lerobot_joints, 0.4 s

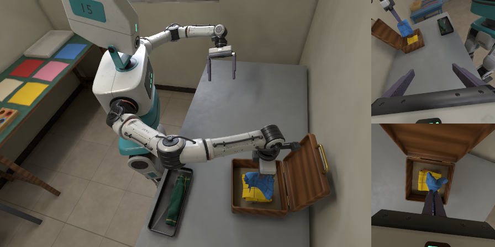R joints 109 46 -117 58 108 -86 18, 568 -428 217, 0 0 -100, -17 -99 0, 3. L joints 70 52 -65 83 124 -80 -87, 493 162 228, -10 -76 -64, -94 29 -20, 126. Torso joints 401. Base. Camera 380 -800 1052, -9 63 -77, 99 -3 -15
{"right_j1.pos": 108.9, "right_j2.pos": 45.8, "right_j3.pos": -117.3, "right_j4.pos": 57.9, "right_j5.pos": 108.0, "right_j6.pos": -86.0, "right_j7.pos": 18.0, "right_grip.pos": 3, "left_j1.pos": 69.6, "left_j2.pos": 52.4, "left_j3.pos": -64.7, "left_j4.pos": 83.0, "left_j5.pos": 123.6, "left_j6.pos": -79.9, "left_j7.pos": -86.8, "left_grip.pos": 99, "t1.pos": 401.3, "forward.pos": 0.0, "left.pos": 0.0, "turn_left.pos": 0.0}

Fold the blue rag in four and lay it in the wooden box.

{"right_j1.pos": 106.6, "right_j2.pos": 48.2, "right_j3.pos": -117.1, "right_j4.pos": 56.4, "right_j5.pos": 106.5, "right_j6.pos": -84.3, "right_j7.pos": 14.5, "right_grip.pos": 0, "left_j1.pos": 69.6, "left_j2.pos": 52.3, "left_j3.pos": -64.8, "left_j4.pos": 82.9, "left_j5.pos": 123.6, "left_j6.pos": -80.0, "left_j7.pos": -86.8, "left_grip.pos": 99, "t1.pos": 401.3, "forward.pos": 0.0, "left.pos": 0.0, "turn_left.pos": 0.0}
